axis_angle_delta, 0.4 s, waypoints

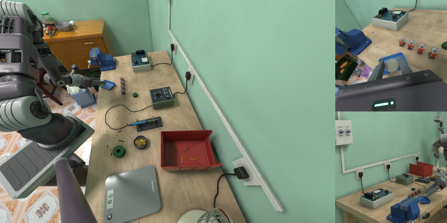R 458 291 67, 78 1 -63, 1 -100 0, 46. Camera 171 -423 595, 48 29 -83, 52 -86 0

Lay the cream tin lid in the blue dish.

position: 2.1 -0.1 -2.1; rotation: 0.03 -0.05 1.00 4.9; gripper: 4.4
